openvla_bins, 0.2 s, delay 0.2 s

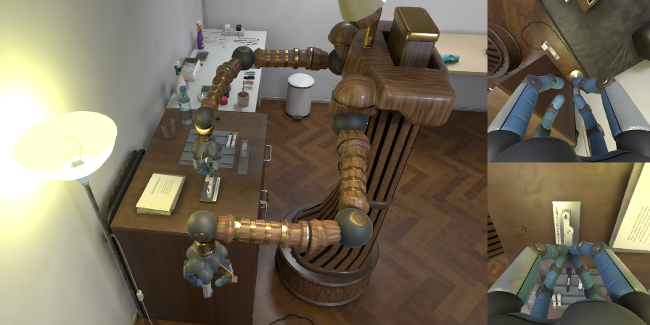R -156 35 1617, 1 75 66, -64 -50 58, 11, tips 0 -15 177, 16 1 178, 1 16 178, -15 -2 178. L -107 377 1145, 1 74 67, 3 67 -74, 33, tips 0 26 179, 26 0 179, 0 -26 178, -27 0 179. Base. Camera 2062, 0 -74 -67

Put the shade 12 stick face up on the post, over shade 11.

129 130 128 128 127 127 0 128 128 128 128 128 128 128 128 128 128 128 128 128 128 128 128 128 128 43 128 128 128 128 128 128 128 128 128 128 128 128 128 128 128
